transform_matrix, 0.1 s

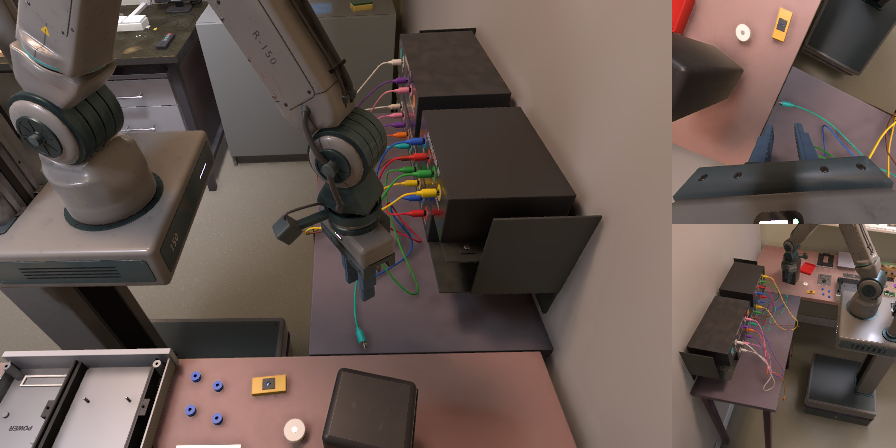R 485 -179 950, 5 -6 -100, -51 86 -8, 29. Base. Camera 476 -540 1427, -4 71 -70, 100 1 -4
matrix: -0.858 -0.510 0.052 0.485 -0.513 0.856 -0.061 -0.179 -0.014 -0.079 -0.997 0.950; gripper: 0.029
base: 0.000 0.000 0.000

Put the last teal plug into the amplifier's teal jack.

matrix: -0.531 -0.846 0.043 0.486 -0.846 0.528 -0.073 -0.178 0.039 -0.075 -0.996 0.929
